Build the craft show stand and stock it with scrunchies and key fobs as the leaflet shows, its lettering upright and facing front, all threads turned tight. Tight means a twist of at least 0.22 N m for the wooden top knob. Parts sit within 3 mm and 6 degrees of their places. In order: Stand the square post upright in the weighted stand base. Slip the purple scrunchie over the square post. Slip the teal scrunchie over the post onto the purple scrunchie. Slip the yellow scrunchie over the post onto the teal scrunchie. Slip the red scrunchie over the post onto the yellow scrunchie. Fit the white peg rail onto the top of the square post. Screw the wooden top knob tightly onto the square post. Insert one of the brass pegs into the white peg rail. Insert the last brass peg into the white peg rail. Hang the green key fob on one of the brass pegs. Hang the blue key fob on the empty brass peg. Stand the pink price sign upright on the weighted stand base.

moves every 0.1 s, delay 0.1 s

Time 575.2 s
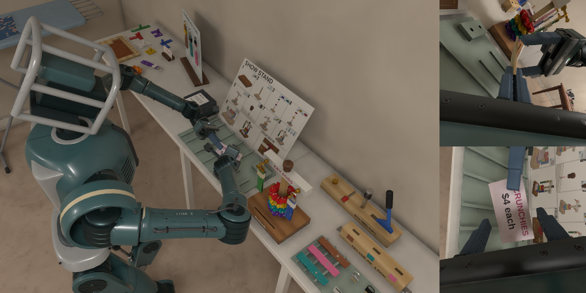C546 R511761479512564576544428554078e506699367 L500762494560526425454435440003e402709540

R499493491
hold
hold
hold
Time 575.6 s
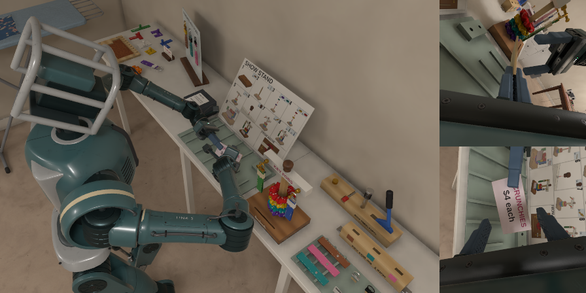C546 R510758476512564576544428554078e507698365 L500762493560526425454435440003e402710540

hold
R496501486499504504500
R491502471498508509500
R488504457498511514500e497507461
R486507447497514517500e495503453 L501499498501501500500
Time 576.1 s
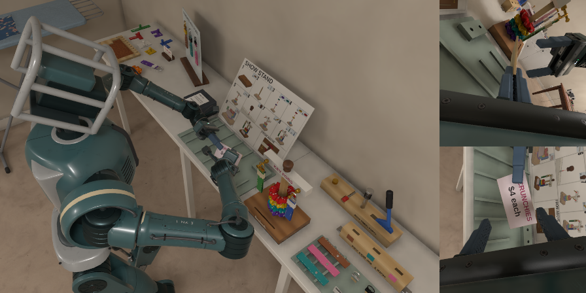C546 R507759467512566574555434551078e506700354 L500762493560526425454435440003e402710540

R487508444496515517500e491502451 L503494487504503500500
R488508442495514518500e487500450 L506488472508506499500
R490508442494514518500e485496452 L510485458512508498500
R491510442493514517500e483492453 L513486449514510496500
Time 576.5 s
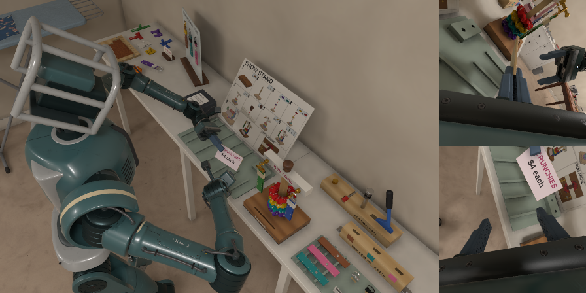C546 R501762442509573568581454538078e500700332 L502759485556532423449441438003e408706540

R493510441493513517500e480487454 L515489445514510493500
R496509440492513517500e478483457 L516493443514509490500
R499508441491512516500 L516500443513508488500
R501508445490511515500 L517506443511507486500
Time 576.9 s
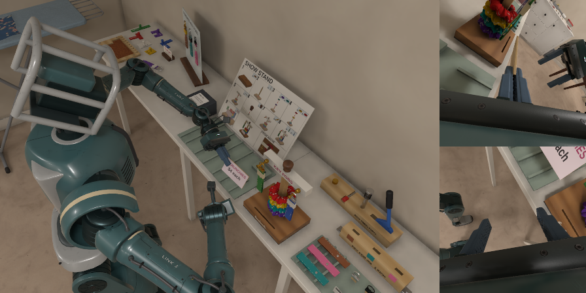C546 R498766416503581559596480522078e491694313 L509754460549542424434462436003e424701535

R503507455491509513500 L517511443509507483500
R504505467493507510500 L517516445508506482500
R503502483 L519521452505504482500
R501501495499501501500 L521522463503503484500
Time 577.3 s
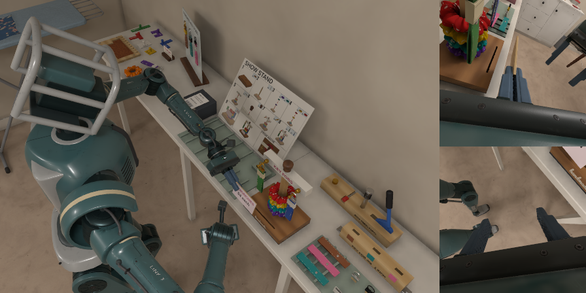C546 R498768398495586550599499510078e484691305 L516760435552539424421489440003e438712522

L522518485502502490500
L521513504
R500500501 L513507509
L504502504
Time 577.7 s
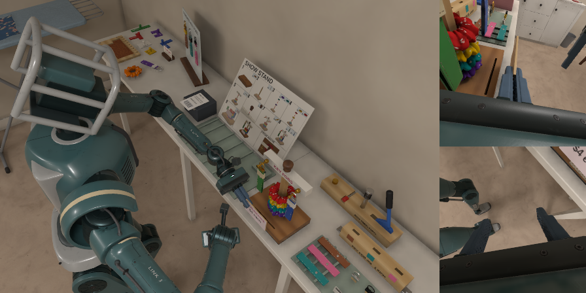C546 R498768398495587550600500510078e484691305 L525767430555535424419500442003e438723514

hold
hold
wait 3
R499500501
hold
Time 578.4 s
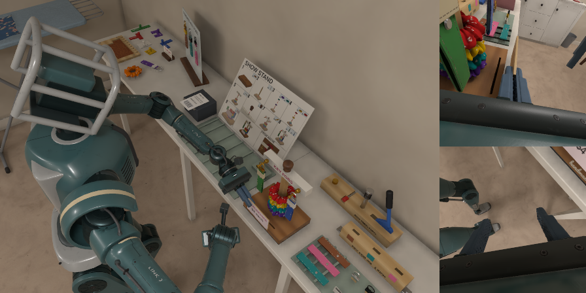C546 R498768398495587550600500510078e484691305 L526767430555535424419500442003e438723514

R500500500
hold
L502500501499500500500
L511500505497500498500
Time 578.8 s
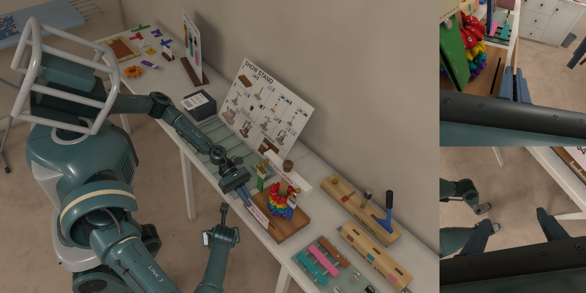C546 R498768398495587550599500510078e484691305 L526767431555534424419500442003e438724513

L518500508496501497500
L516505508496500497500
L511508505
L505506502499500499500
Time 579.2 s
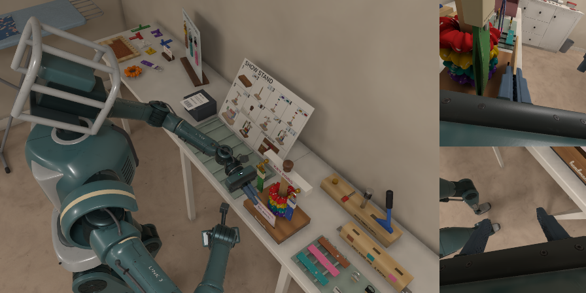C546 R498768398495587550599500510078e484691305 L532769433556529422419500442003e437730507

hold
hold
hold
L500501500
L500503500
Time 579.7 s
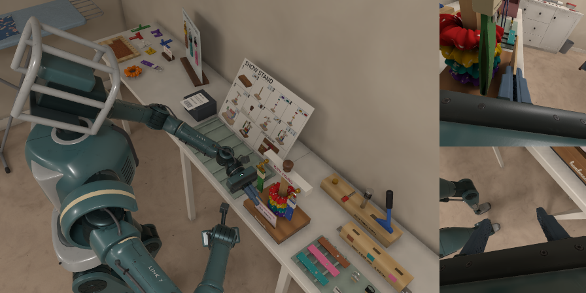C546 R498768398495587550599500510078e484691305 L533770434555528422418500442003e437731506

L500504500
L500505500
L499504501
L498501502
